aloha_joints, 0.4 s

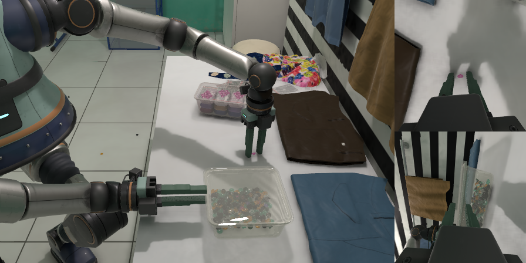R joints 58 -18 -128 63 -45 -58 -137, 422 271 66, 67 74 -1, -1 -1 -100, 20. L joints 8 67 -12 82 68 -84 -22, 367 534 13, 0 1 -100, -33 -95 0, 25. Torso joints 47. Camera 840 -161 656, -58 58 -57, 71 71 0
[0.145, 1.169, -0.215, 1.431, 1.178, -1.466, -0.377, 0.31, 1.018, -0.310, -2.231, 1.097, -0.788, -1.004, -2.391, 0.25, 0.047]

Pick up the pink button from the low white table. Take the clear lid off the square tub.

[0.141, 1.171, -0.214, 1.433, 1.179, -1.463, -0.384, 0.12, 1.015, -0.308, -2.225, 1.096, -0.792, -0.999, -2.395, 0.07, 0.047]
